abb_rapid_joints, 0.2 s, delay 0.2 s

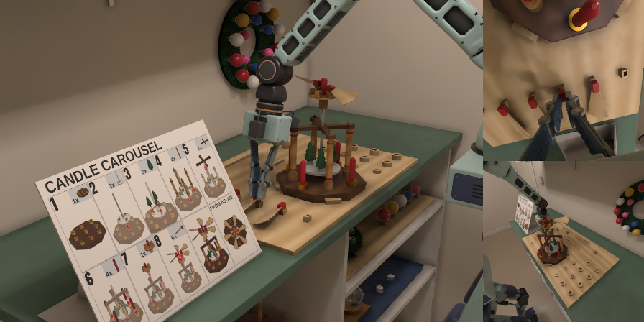R joints -22 42 -2 99 23 37 92, 514 243 58, 0 23 -97, -100 1 0, 11. Torso joints 415. Base. Camera -272 1395 649, 55 -76 -35, -81 -59 0
MoveAbsJ [-22.0,41.6,-2.2,98.5,23.2,37.3,92.5], vmax, fine, tool0;
g_MoveTo 10.8;
Set_torso [415.4];
Set_base [0.0,0.0,0.0];

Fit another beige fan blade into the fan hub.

MoveAbsJ [-20.4,34.6,-1.8,97.9,19.6,46.5,86.7], vmax, fine, tool0;
g_MoveTo 0.0;
Set_base [-0.1,0.0,0.0];
